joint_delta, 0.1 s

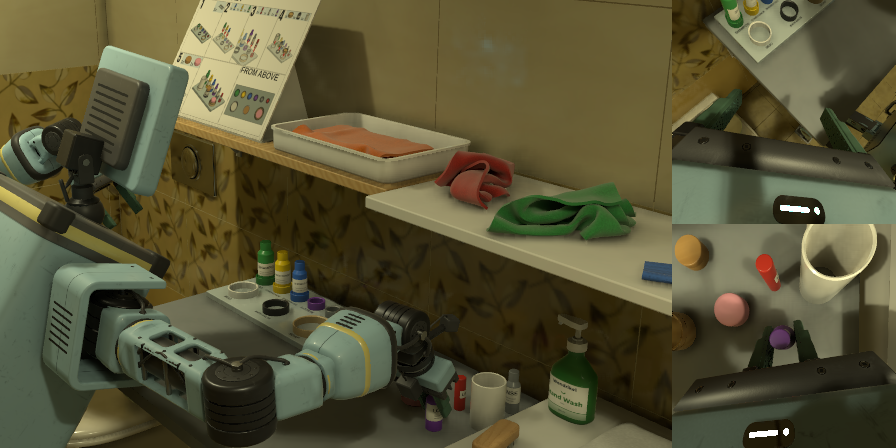R joints 112 93 -74 102 92 -62 -1, 511 -547 42, 50 9 -86, 18 -98 0, 28. L joints 94 83 -15 140 119 -82 8, 354 257 206, 35 -51 -79, -82 -58 0, 110. Torso joints 265. Base. Camera -514 -1551 832, 60 74 -31, 78 -63 0

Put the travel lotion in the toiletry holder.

R506498512502501483504494 B500500500
